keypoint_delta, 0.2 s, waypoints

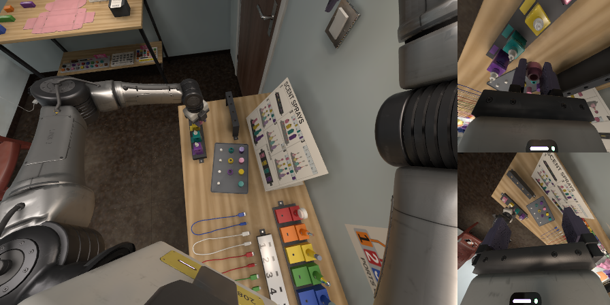R 154 160 402, 0 97 24, 91 10 -40, 94. L -135 605 392, 0 100 0, 69 0 73, 27. Base. Head 24 69. Camera 751, 0 93 36, 100 0 0

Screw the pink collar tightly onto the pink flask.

R501500500498499499499500501 L476485548478500484522500516 B500500500
